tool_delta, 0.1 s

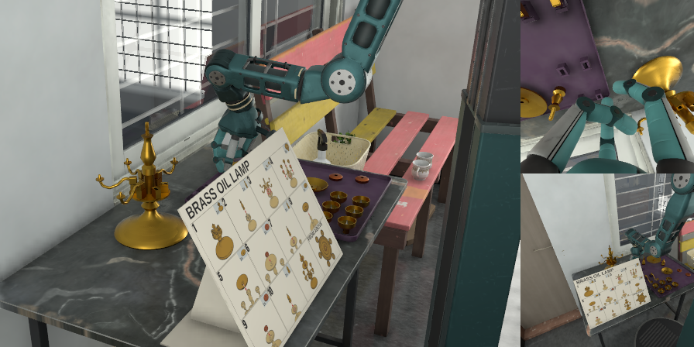R -57 598 1402, -22 97 -3, -89 -22 -39, 27, tips 0 29 106, 16 9 152, -16 9 153. Base. Camera 718, 1 40 92, 100 -3 0

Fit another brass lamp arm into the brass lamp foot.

R513430499494492539499t500500500i500500500m501500500
